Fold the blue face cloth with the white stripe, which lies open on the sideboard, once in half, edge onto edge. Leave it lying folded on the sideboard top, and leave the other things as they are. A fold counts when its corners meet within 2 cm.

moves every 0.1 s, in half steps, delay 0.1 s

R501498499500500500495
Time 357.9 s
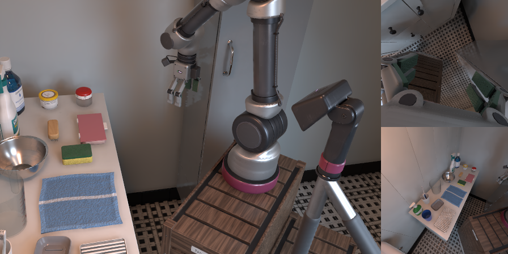C535 R512701584500600500549500587112

R490498487500498500500
R474500472500492500490
R453500454500486500500
R435504438500482500489
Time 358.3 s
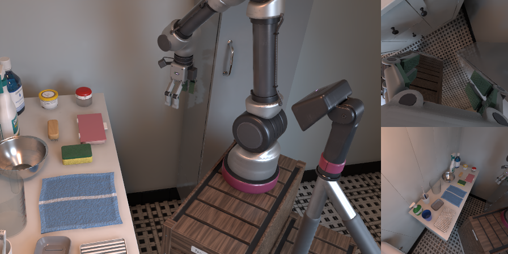C535 R508701580500600500546500589102

R423506424500480500500
R413506414499478501496
R407508411499476501500
R406510410499474501495
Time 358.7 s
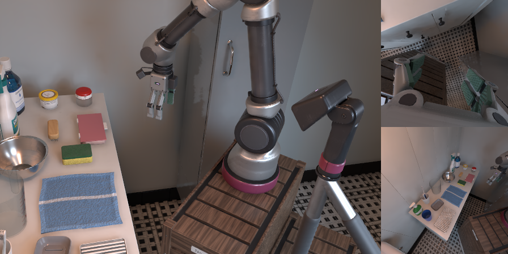C535 R491703564501600501531499595092

R406512410497474503500
R407512411497474503495
R407514411499474501500
R407518411499474501495
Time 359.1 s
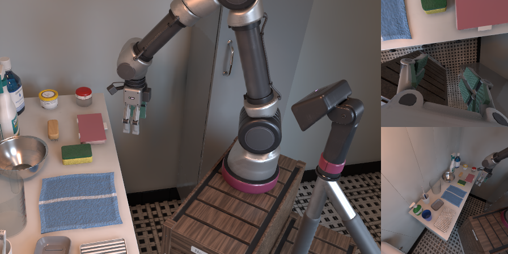C535 R471706545501600501513499599082

R407522411497476503500
R409524413497476503495
R413526417499476501500
R419528423499476501495
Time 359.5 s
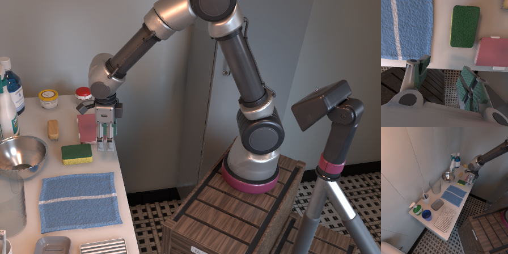C535 R451711527501600501494499600072

R428528433497480503500
R442528445497482503496
R457524458499486501500
R468520469499490501488
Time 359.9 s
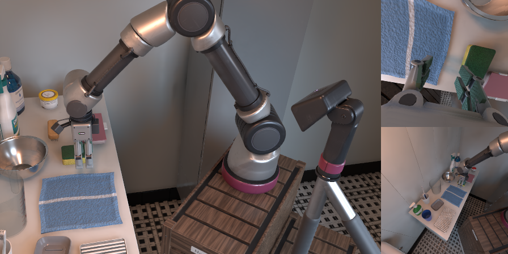C535 R436718513500600500480500598062

R481512483
R493504493499498501488
hold
R503498500
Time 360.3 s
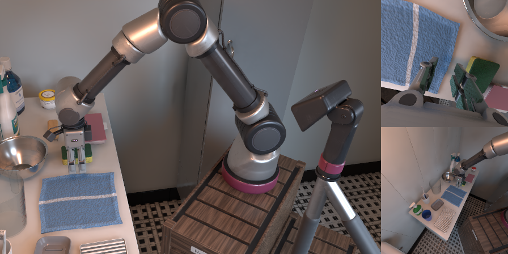C535 R433721510500600500477500597039

hold
hold
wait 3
R504494502
hold
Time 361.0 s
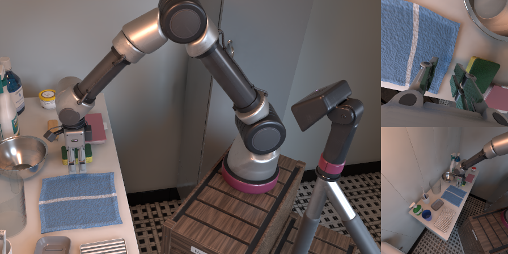C535 R433721510500600500477500597039

hold
hold
R501518507
R501540513500498500500
R501542513
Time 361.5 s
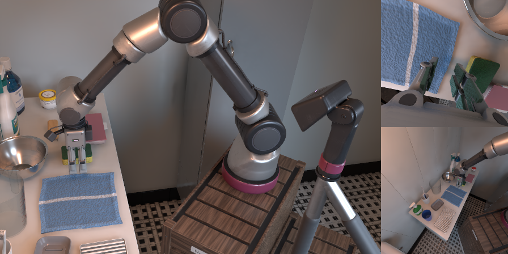C535 R433722510500600500477500597039

R503530509500500500496
R501522504
R503518500501500501486
R503510497
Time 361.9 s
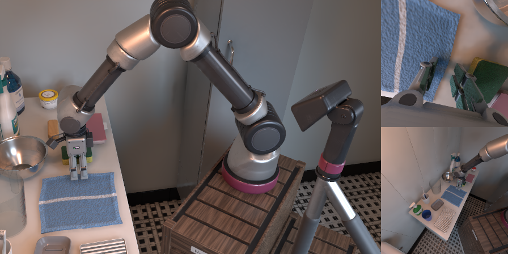C535 R433731512500600500476500597039

R504502493500500500476
R506502489
R505504487501500501491
R506504486
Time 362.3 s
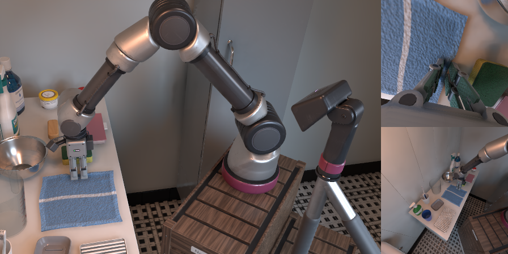C535 R433731511500600500476500597015

R506502486500500500497
R506502489
hold
hold
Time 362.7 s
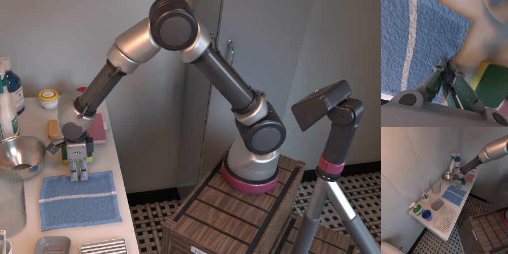C535 R434731509500600500476500597004

hold
R504502499500500500490
hold
hold
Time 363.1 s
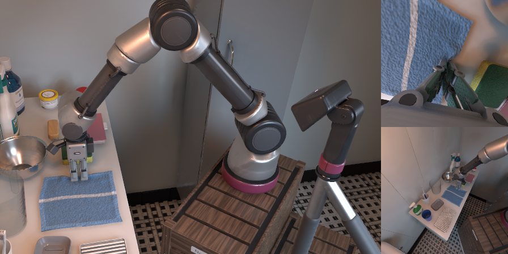C535 R434731508500600500476500597004

hold
hold
hold
R503490497
R504478493
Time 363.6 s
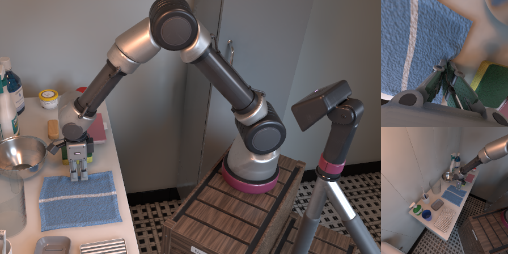C535 R434731508500600500476500597004

R508468479
R511462465
R514462445
R520466428
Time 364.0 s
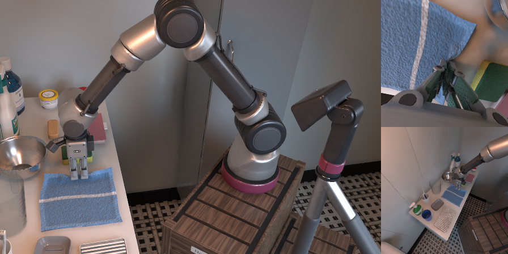C535 R435726504500600500476500597004

R523474414
R525484407
R525494407
R523502411
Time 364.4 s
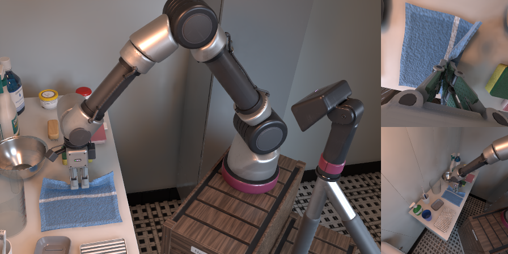C535 R440721484500600500476500597004

R522512421
R519520435
R514524456
R509524472
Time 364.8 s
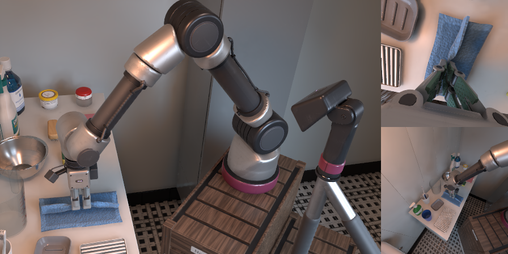C535 R444724469500600500476500597004

R506518486
R504512496
R503504500
hold
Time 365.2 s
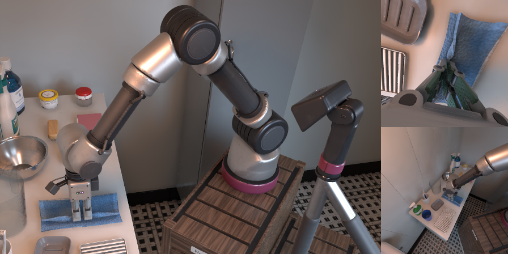C535 R445728466500600500476500597004

hold
hold
R503496500500500500512
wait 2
R501498501
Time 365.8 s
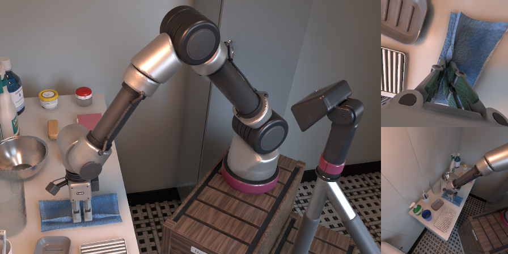C535 R445728466500600500476500597014

hold
hold
R503494497501500501524
R503488494
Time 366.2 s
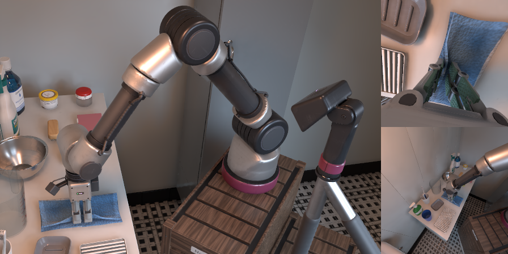C535 R445728466500600500476500597019

R504480493500500500527
R503470492
R506456492500500500517
R509438497
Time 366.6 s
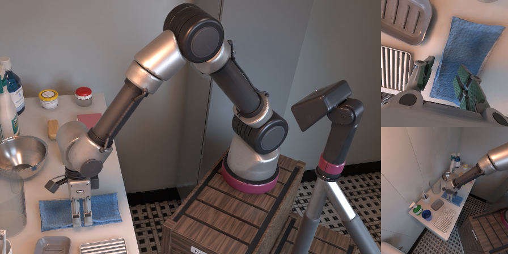C535 R445723464500600500476500597066

R516424502500500500518
R527418508
R541422511500500500518
R553430516
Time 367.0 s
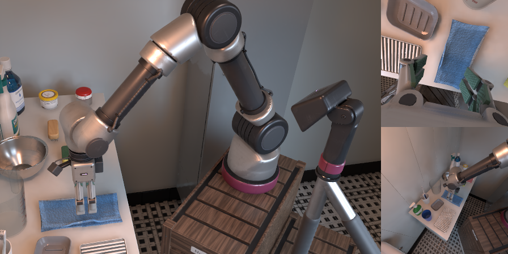C535 R449708465499600500476500597087

R558446517500500500518
R551464515
R535482511
R517492506
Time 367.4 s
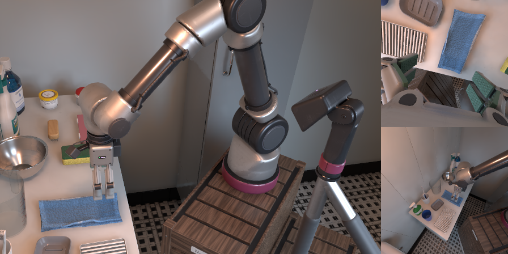C535 R460699468499600500476500597112

hold
hold
R501498499
hold
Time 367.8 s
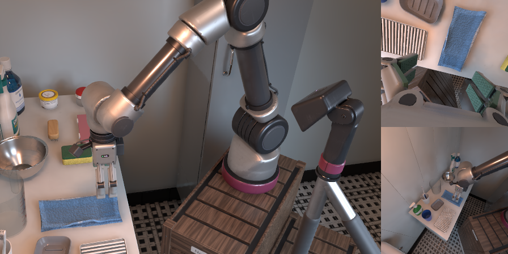C535 R461698469499600500476500597112

hold
hold
R501498499
hold
hold
hold
R503496500
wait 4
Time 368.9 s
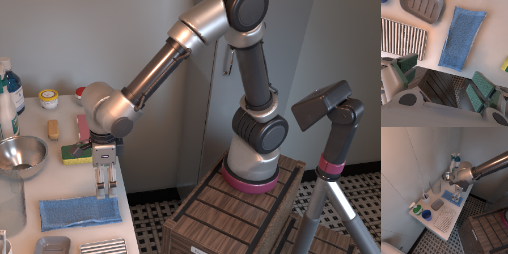C535 R461698468500600500476500597112

hold
hold
hold
hold
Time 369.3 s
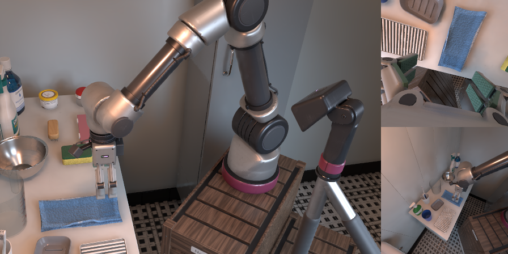C535 R461698468500600500476500597112

hold
hold
hold
hold
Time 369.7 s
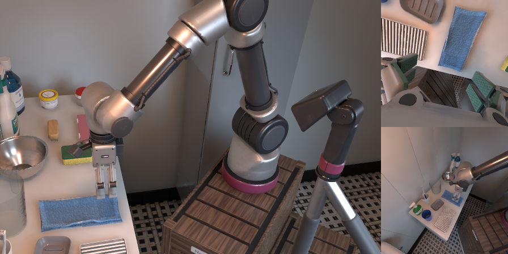C535 R461698468500600500476500597112

done
